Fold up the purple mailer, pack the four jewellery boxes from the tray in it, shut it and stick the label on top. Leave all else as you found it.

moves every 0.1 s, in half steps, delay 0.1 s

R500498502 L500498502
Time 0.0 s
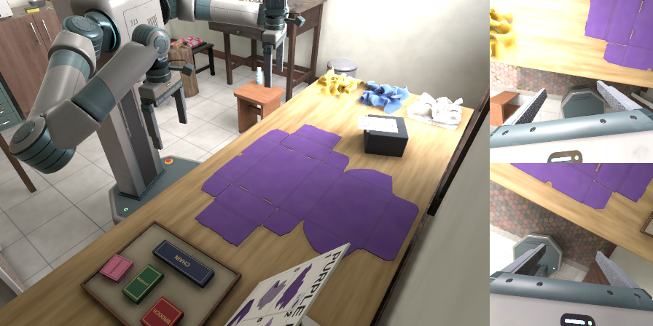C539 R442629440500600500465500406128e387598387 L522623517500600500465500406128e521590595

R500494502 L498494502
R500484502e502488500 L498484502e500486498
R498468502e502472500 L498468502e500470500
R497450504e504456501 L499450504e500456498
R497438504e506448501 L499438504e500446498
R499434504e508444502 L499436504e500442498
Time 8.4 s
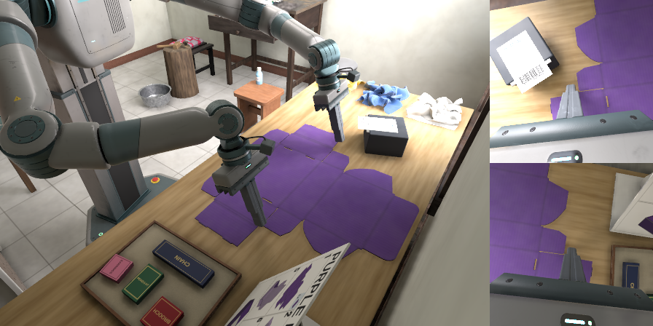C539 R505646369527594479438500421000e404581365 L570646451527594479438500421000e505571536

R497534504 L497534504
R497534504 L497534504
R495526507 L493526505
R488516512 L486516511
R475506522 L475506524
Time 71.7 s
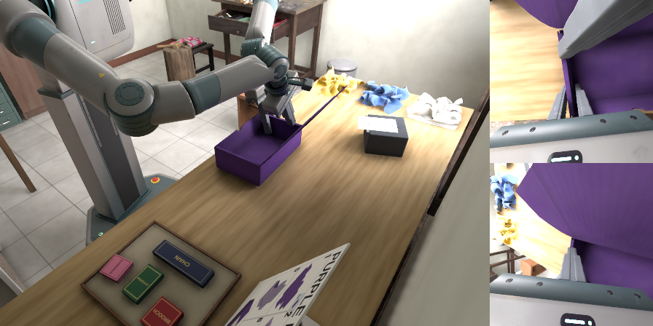C539 R533635462528588539449548428000e438582398 L517650473519598490442503418021e511551558

hold
L502500500
L502502500
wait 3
R496498499
R496478499
R498474502 L500498500498500502500
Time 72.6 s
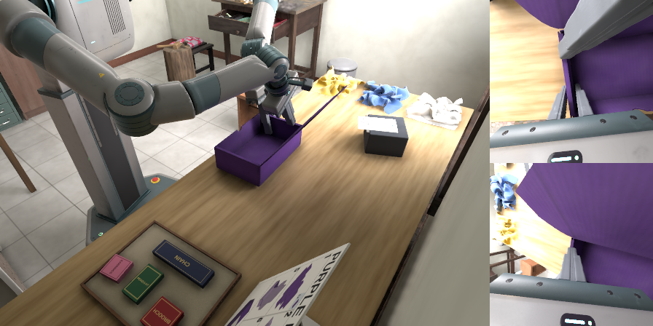C539 R532635462527588539449548428000e438582398 L518651473519598490442503418021e511551558

R498474502 L498496500495500503480
hold
hold
hold
R495498495 L496500497
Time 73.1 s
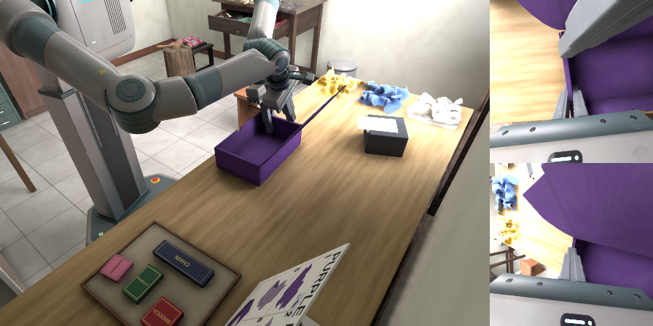C539 R532632462527588538449547428000e439580397 L518650473517598488442500418009e511551559

R478494475e485506485 L485500485500498500500
R458488451498502502500e469504461 L470498468500494500500
R432484420495502503500 L451498448500490500500
R414478394493504505509 L438498431500486500500
R401476379493502507500 L431498424500486500500e491514411
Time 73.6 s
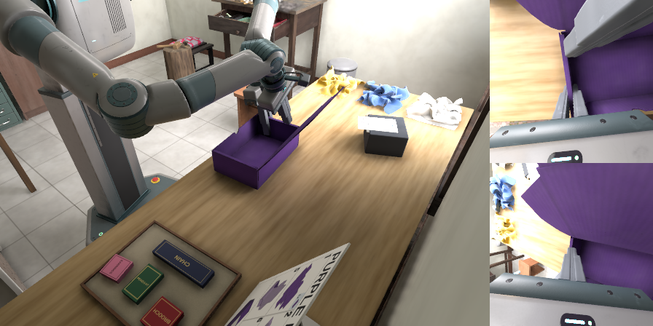C539 R526631454527589536447545428000e431580388 L513650468517598489445500416009e511552552

R396474374493502507505 L428498419500484500500e486514402
R394474374493502507500 L428498419500484500500e483510399
R394474374491502506505 L430498421500484500500
R394474374491502506500 L436498429500486500500
R393474376490502508506 L446498443500488500500
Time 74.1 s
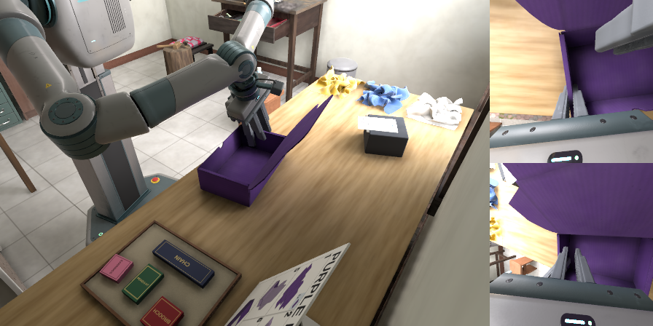C539 R506626429524592531445539427018e413576368 L500650452519598491455500411009e508554533

R393474376490504508500 L464500463
R391474379490504508505 L479498482
R386476384486502510500
R379478389482502511508
R371480396475500512500
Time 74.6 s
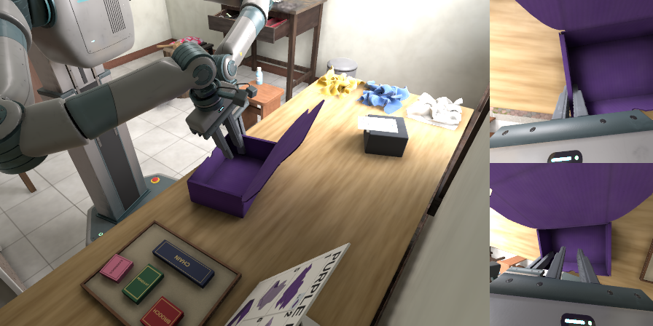C539 R484621405520595523441531425037e392570355 L494650446519598492459500409009e506555527

R366482401473500511509
R362484402471500513500
R363484407471500513508
R377486417473500511500
R397488431478500510506
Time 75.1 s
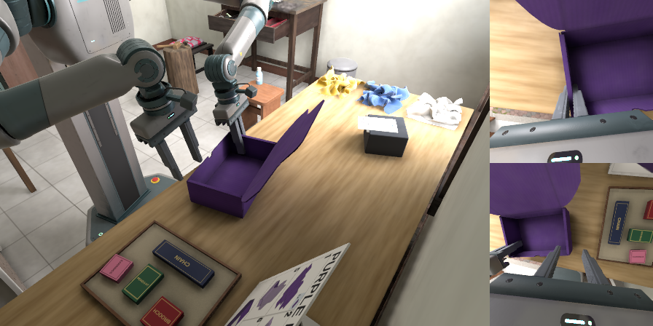C539 R458618385514599505439513421054e370562347 L494650446519598492459500409009e506555527

R433492457484500507500
R463494479
hold
hold
hold
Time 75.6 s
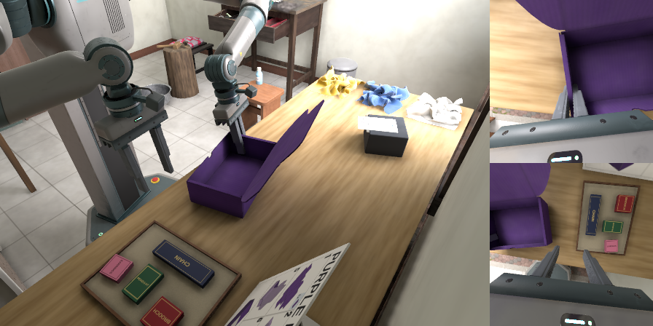C539 R448617377510599497439504421060e363560346 L494650446519598492459500409009e506556528

R498498502
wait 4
R499496504 L499498504
R501496504
hold
L499498504
hold
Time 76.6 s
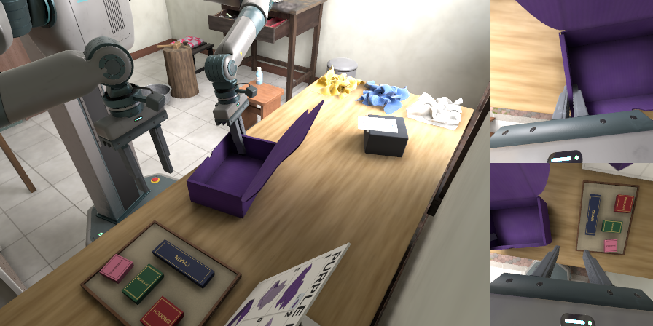C539 R448617377510599497439504421060e364560346 L494650446519598492459500409009e506555528

hold
hold
L499498504500500500517
hold
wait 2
L495480503
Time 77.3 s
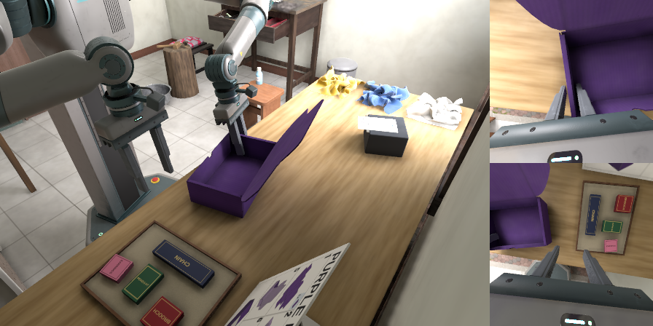C539 R448617377510599497439504421060e364560346 L494650446519598492459500409026e506555528

L489450506
L483414513e510444514
L479384526500504502500e513424527
L482378553499510504500e520420557
Re504500501 L491392590500520508500e522428598
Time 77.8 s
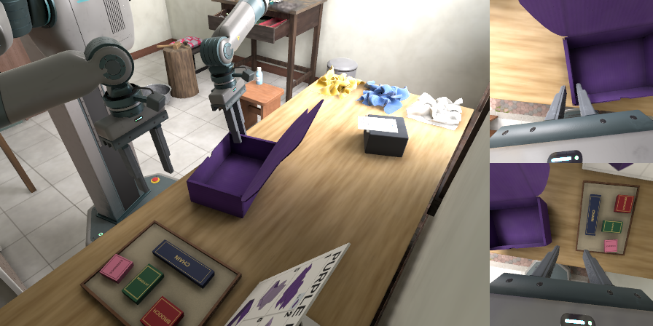C539 R448617377510599497439504421060e364560346 L491635449518598491457499410026e508545532

L501412624502530513509
L508428648503536517500
L512436661503540519512
L513440667504540519500
L511446657503538519508e485474676
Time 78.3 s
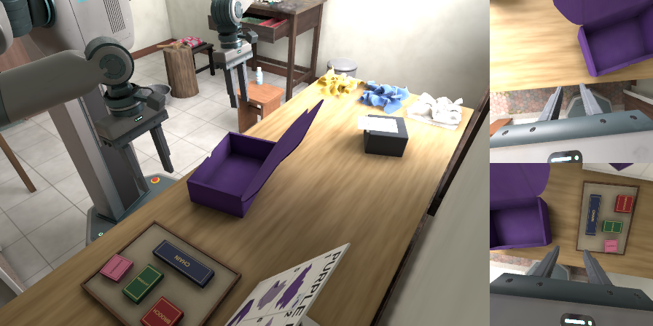C539 R448617377510599497439504421060e364560346 L493620476506599489438495422043e511536564

L508452638503534515500e478476648
R498498502 L505466603502526513505e479486610
L502480562e486494562
hold
hold
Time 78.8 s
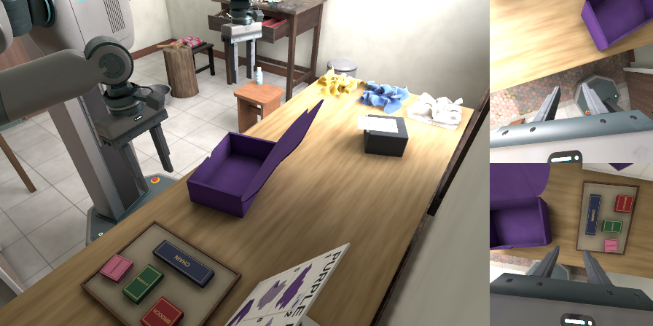C539 R448617377510599497439504421060e363560346 L494613495497599489426490433056e508532586

hold
hold
hold
B504502497
B514506489
B527512478
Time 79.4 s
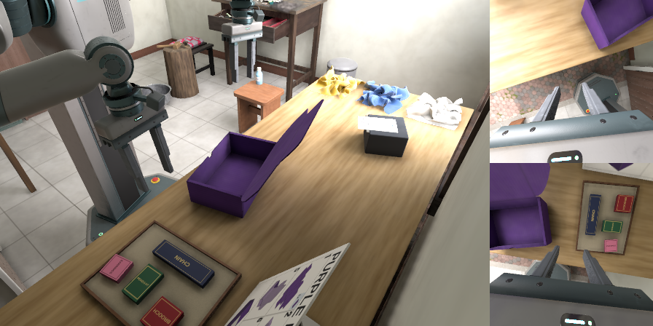C539 R447617377510599497439504421060e364560346 L495613495497599490426491433056e511532584

L506504501 B536516471
B539518469
B534516473
B523510482
hold
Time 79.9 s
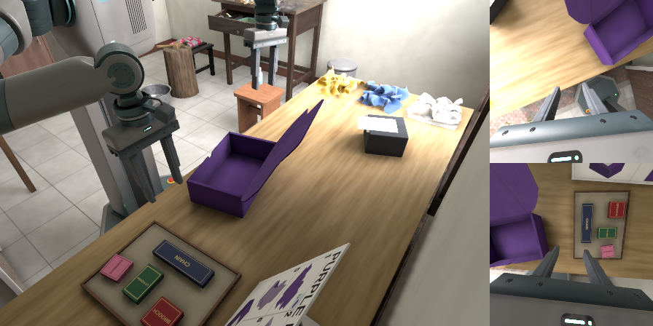C539 R455618368509600496431503428060e367560345 L514614481495599490420490441056e537532568

hold
hold
hold
hold
hold
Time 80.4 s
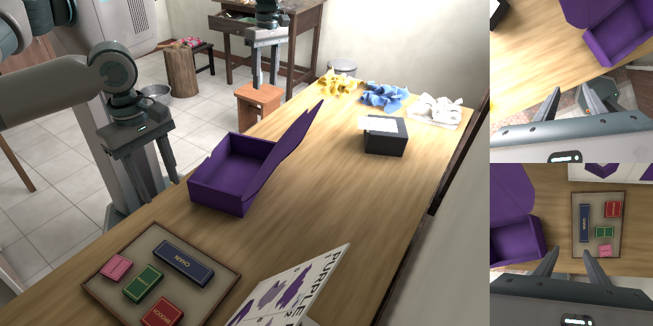C539 R453617368510599496431504428060e367560345 L513613480496599490419491442056e537532568

hold
hold
hold
hold
hold
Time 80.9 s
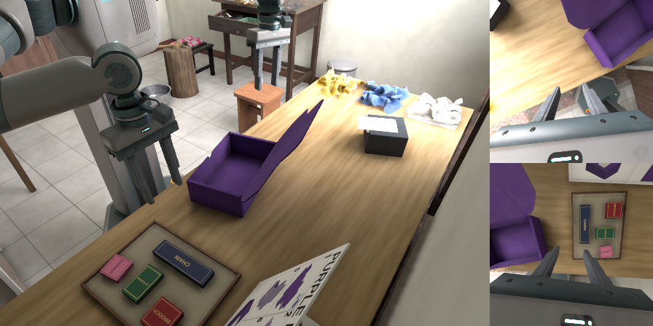C539 R454617368510599496431504428060e367560345 L513613480496599490419491442056e537532568

hold
hold
R498506477498498500500
R496516448498494500500
R497530412496492497500
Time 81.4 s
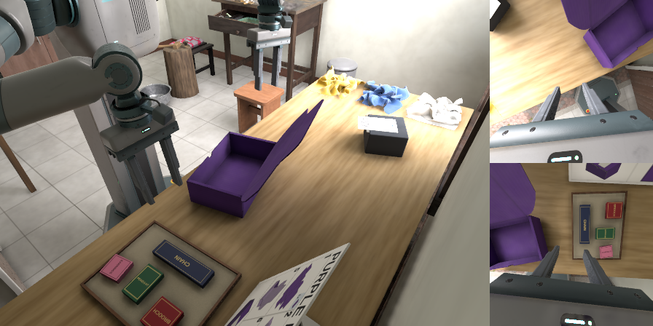C539 R454617366510599495431503428060e366560345 L513613480496599490419491442056e537532568

R496538385494488497506
R496544371493488497500
R496544363493486497506
R494546360493486497500
R496546363493486497504
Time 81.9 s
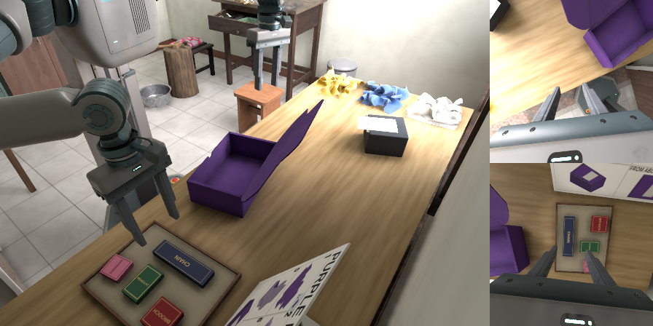C539 R453626343512599494437502422071e360561346 L513613480496599490419491442056e537532568

R499552369493488497500
R504558383493490497503
R511564412494492497500
R515564444
R512546472
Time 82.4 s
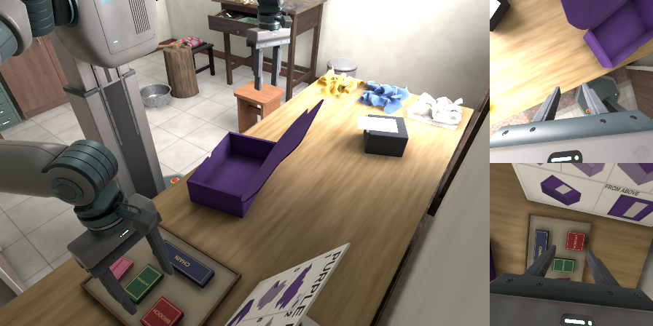C539 R454637319514599492443501418078e363564346 L513613480496599490419491442056e537532568

R508526489
R503508496496500499500
hold
R500498502
hold
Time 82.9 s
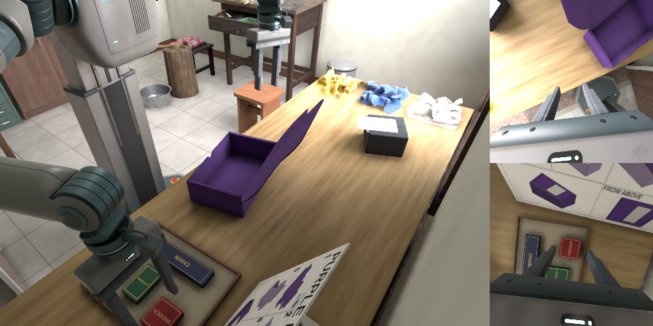C539 R455642316514598490444500417078e364566347 L513613480496599490419491442056e537532568

R502500502
R504514503
R507530503500502500494
R507540503
R504540503
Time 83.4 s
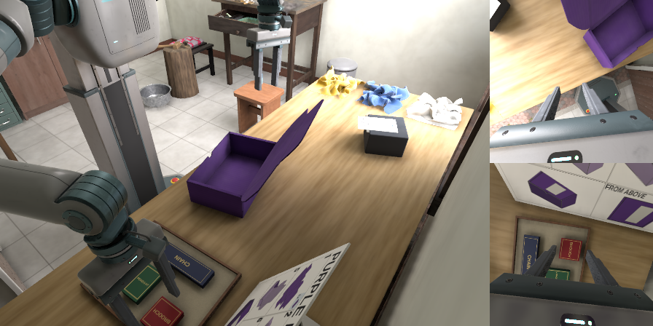C539 R456647317514599490443500418072e365568347 L513613480496599490419491442056e537532568

R502530502
R500518502
R500508502
hold
hold
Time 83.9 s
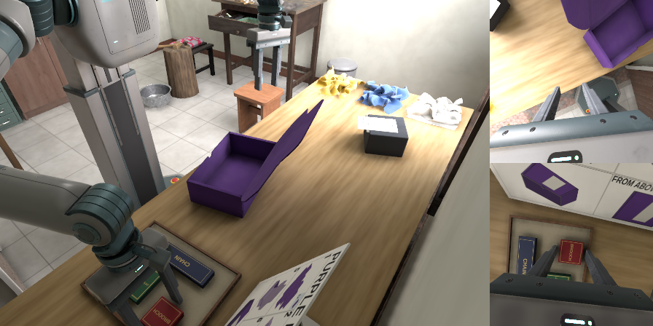C539 R457651316514598490443500418072e366570347 L513613480496599490419491442056e537532568

hold
R500498502500500500474
hold
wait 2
R499490504
R499476504
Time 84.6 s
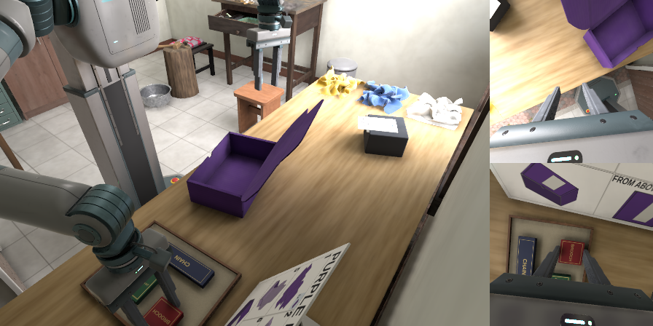C539 R457651316514599490443500418057e366570347 L513613480496599490419491442056e537532568

R500454502
R500432502
R498432502
R498452502
R497474504
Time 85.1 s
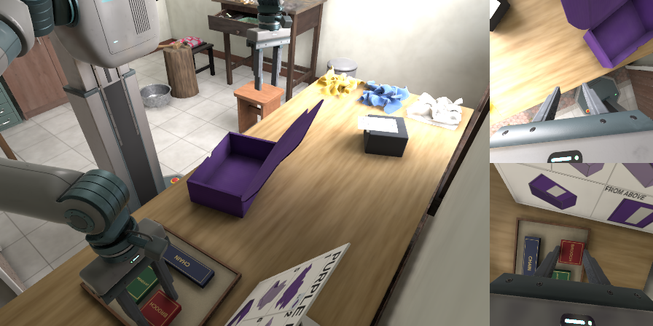C539 R457641316514598490443500418057e365566347 L513613480496599490419491442056e537532568

hold
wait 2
R500498502
hold
R497486507
R488466518
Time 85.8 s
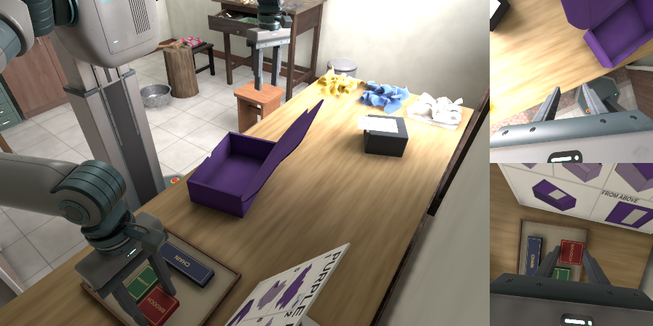C539 R457639317514599490443500418057e365565346 L513613480496599490419491442056e537532568

R489448545500498500500
R501444580500496500500
R519452614500492500500
R535462635500492500500
R545470647500490500500e541504500
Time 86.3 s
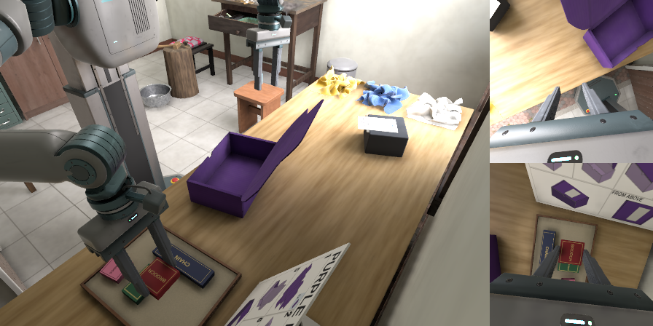C539 R458631332515598490446500416057e363563346 L513613480496599490419491442056e537532568

R550476654502490500500e557506501
R551480656502490500500
R554484655502490500500
R558486654502490500500
R564492653502490500500
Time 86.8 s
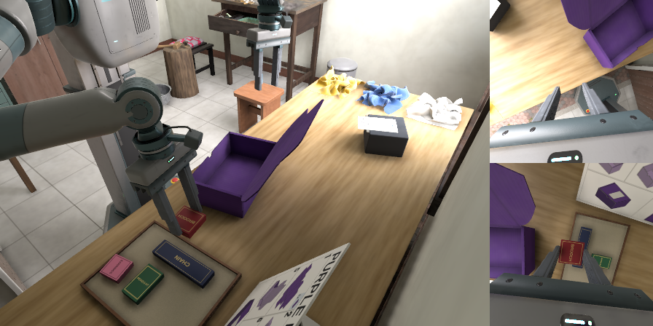C539 R469627362515598491451500413057e376565347 L513613480496599490419491442056e537532568

R569496652500490500500
R571500650500490500500
R572502644500490500500
R570508636500492500500
R566532612500492498500
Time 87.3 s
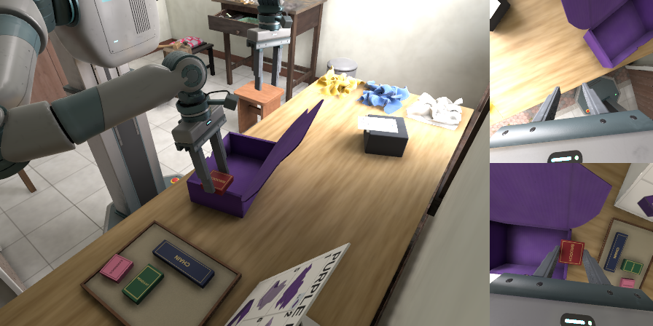C539 R483627391515599492457500410057e400571353 L513613480496599490419491442056e537532568

R556566578
R542590545502496498500
R527600519
R513590507
R504574501
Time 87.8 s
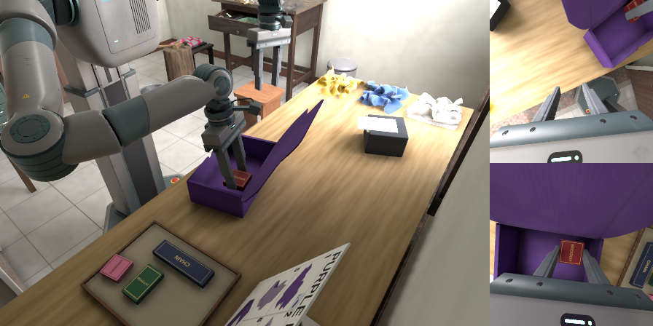C539 R492645401516599494459500409057e409580360 L513613480496599490419491442056e537532568

R500556500
R500538500
R498524502
hold
hold
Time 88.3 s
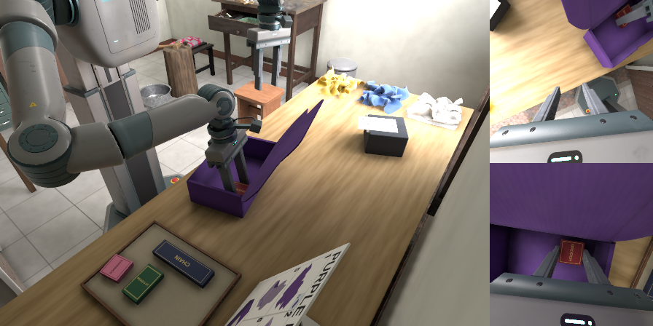C539 R492652401516598493460501409057e408584361 L513613480496599490419491442056e537532568

hold
hold
R498498500
hold
R496498497
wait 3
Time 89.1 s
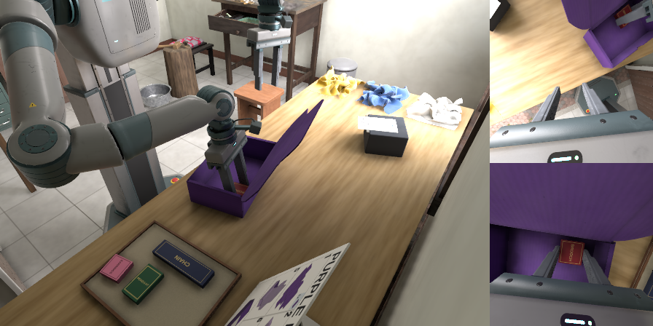C539 R492652400516598493460501409057e408584361 L513613480496599490419491442056e537532568

hold
R498498500498500500514
R498498500498500500509
hold
hold
R500488502
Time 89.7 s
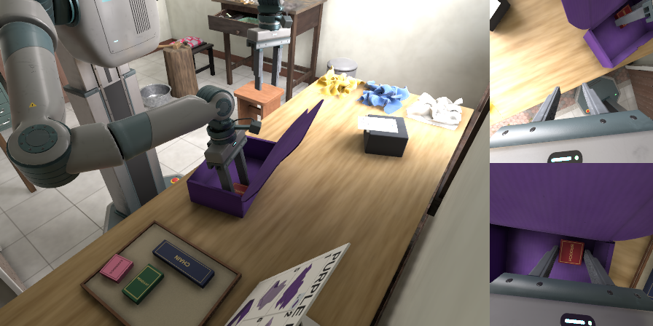C539 R492652400516598493460500409066e408584361 L513613480496599490419491442056e537532568

R498470502
R498446502
R498426502
R490406500500502500500
R478390498502506500500
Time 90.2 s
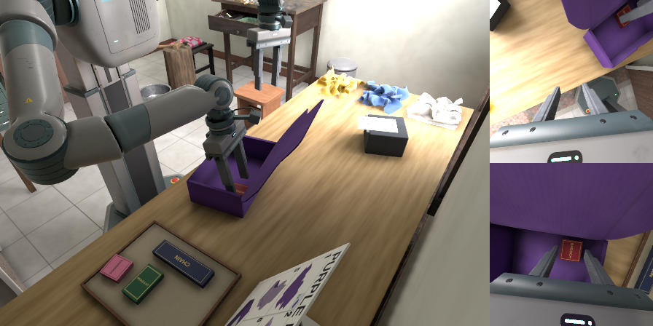C539 R491642400516598493459500409066e409579359 L513613480496599490419491442056e537532568

R457396482504520503500
R429422458506538503500
R405454431507558503500
R391478412507572503500
R383492400509580504500
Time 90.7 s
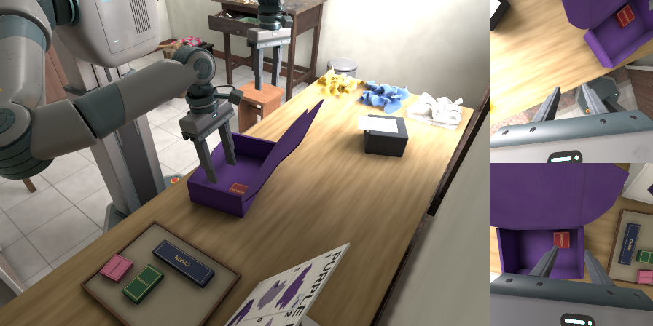C539 R478627391513599492436502423066e397571352 L513613480495599490419490442056e537532568

R380498395509582504500
R378504395509584506500
R377506397509584506500
R374512401509584506500
R374516401509584504500
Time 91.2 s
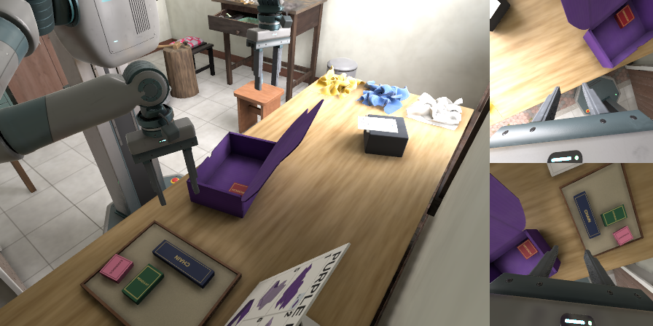C539 R454628371506600493405504470066e370568347 L513613480496599490419491442056e537532568

R374520403509582504500
R374522403507582503500
R381526408507578503504
R393534412507574503500
R418546427506560503500
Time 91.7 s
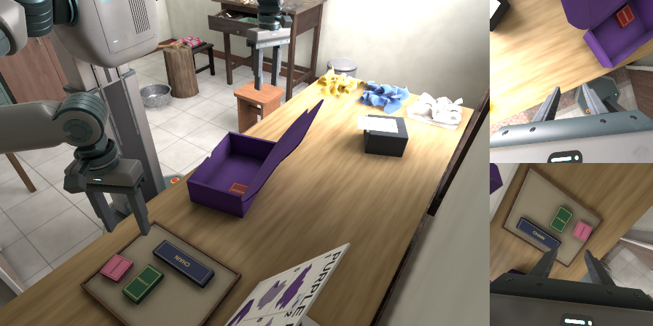C539 R430634351501600498403502526070e345561348 L513613480496599490419491442056e537532568

R451556446504542503500
R480552468
R495534485
R499516494500504500500
hold
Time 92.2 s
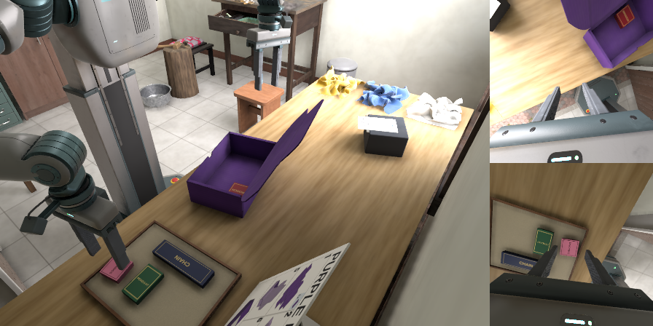C539 R425642344500600500410500543070e341562349 L513613480496599490419491442056e537532568

hold
hold
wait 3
R501496504
R501496506
hold
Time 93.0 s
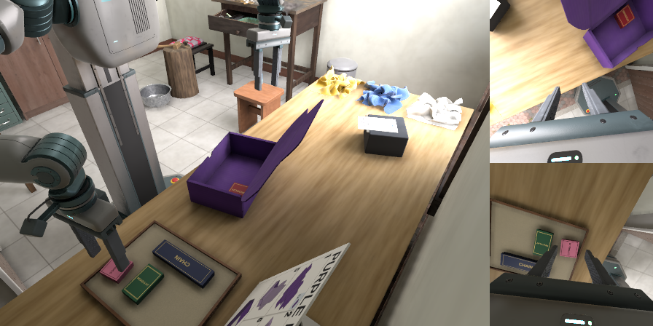C539 R425643344500600500410500543070e341562349 L513613480496599490419491442056e537532568

hold
hold
R506514501
R510532500500498500494
R508542500
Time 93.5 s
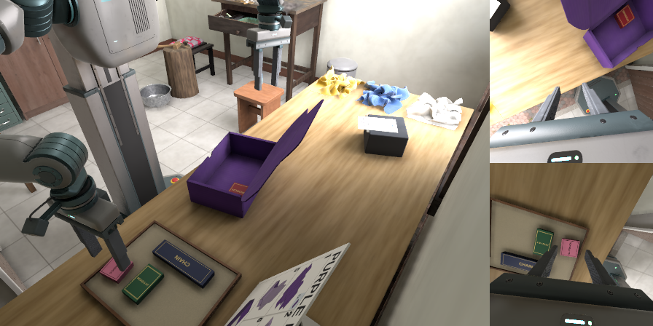C539 R425645344500600500410500543068e342563349 L513613480496599490419491442056e537532568

R506542501
R502530502
R500518502
hold
R500502502
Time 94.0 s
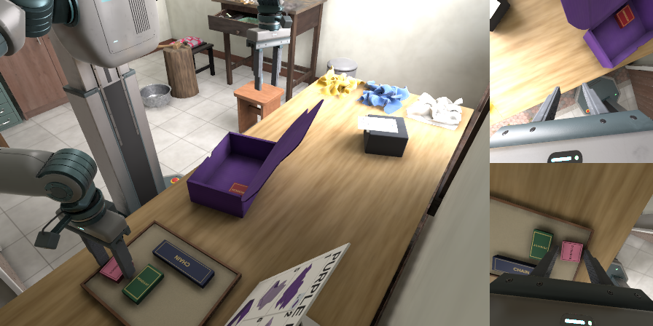C539 R426651344500600500410500543064e343566350 L513613480496599490419491442056e537532568

hold
R500498502498500500474
R500498502
hold
hold
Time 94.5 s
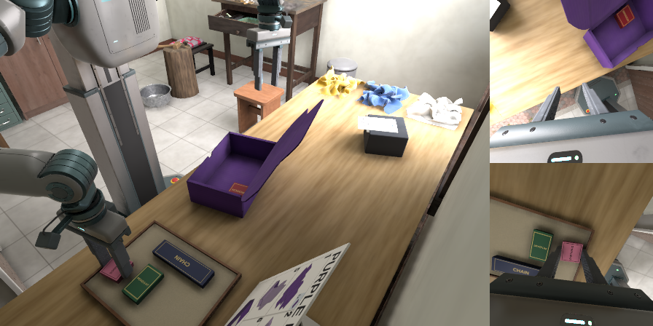C539 R426651344500600500410500543048e343566350 L513613480496599490419491442056e537532568

R500496502
R500484502
R500468502
R500444502
R499428504
R497440504
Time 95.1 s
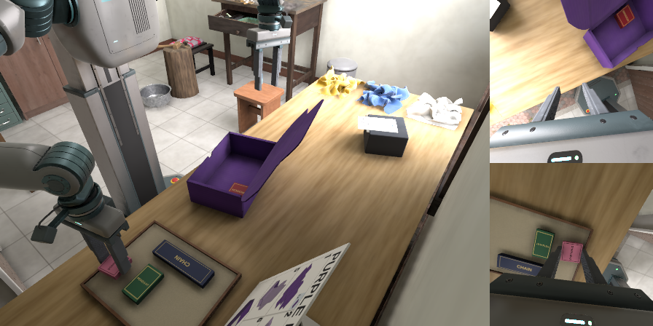C539 R426644344500600499410500543048e342563349 L513613480496599490419491442056e537532568

hold
R500484502
hold
hold
hold
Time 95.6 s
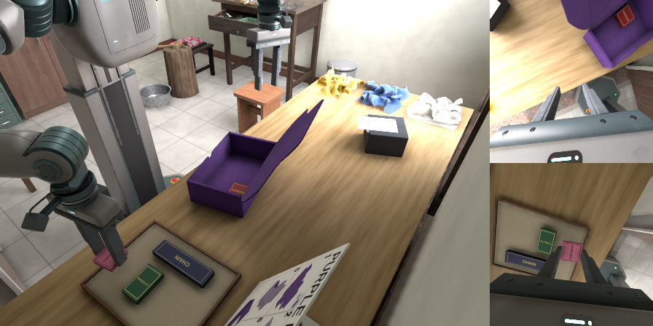C539 R426640344500600500410500543048e342562349 L513613480496599490419491442056e537532568

R493476513
R493456525
R511446551
R534450578
R562462601e576524488
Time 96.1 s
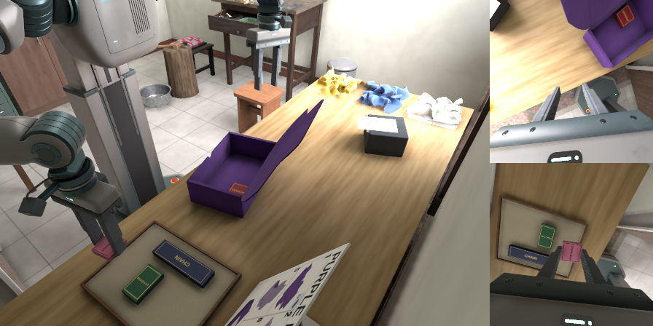C539 R427633350500600499410501543048e342561349 L513613480496599490419491442056e537532568

R582470615
R593476622
R596478624502498500500
R598480627
R598482627
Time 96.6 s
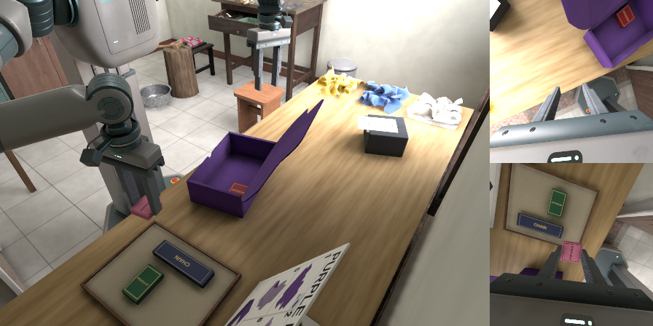C539 R445629373500600500409500542048e365569347 L513613480496599490419491442056e537532568

R598484629
R596486628e656520526
R593490630e653504529
R593494630500498498500e654488536
R591498631e653484543
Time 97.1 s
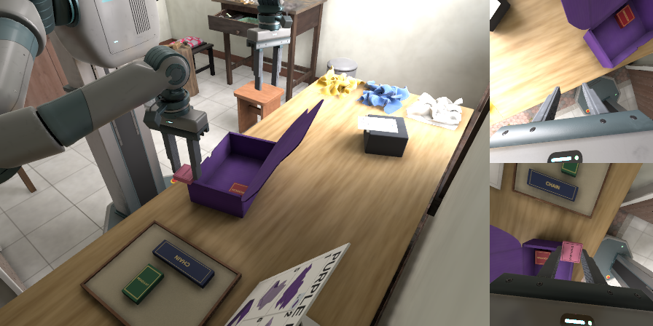C539 R465627398499600500409500542048e395573352 L513613480496599490419491442056e537532568

R591500631e650490555
R589502631e648500569
R589502631e643486572
R586508626500498498500e632486576
R577520617
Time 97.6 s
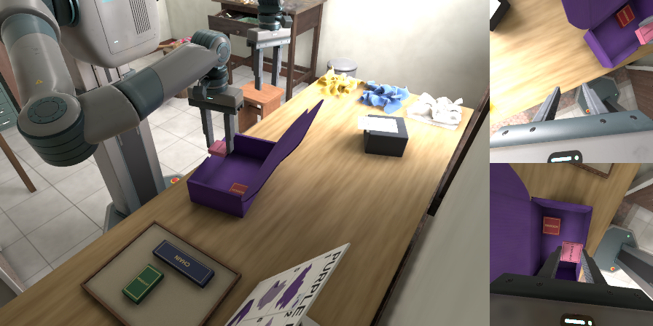C539 R483628424499600500409500541048e424570364 L513613480496599490419491442056e537532568

R560550591
R541580563
R522596535
R507598516
R501582504
